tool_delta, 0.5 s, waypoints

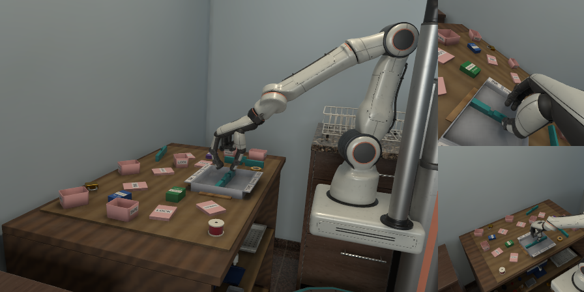R 43 373 1201, -6 100 4, -93 -7 37, 28, tips 21 42 177, 34 91 178, 9 91 178, -14 57 92, -31 56 83. Base. Camera 459, 1 25 97, 100 -4 0

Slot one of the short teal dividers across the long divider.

R499505419500500500501t500500500i500500500m500500500r500500501l501499502 B500500500
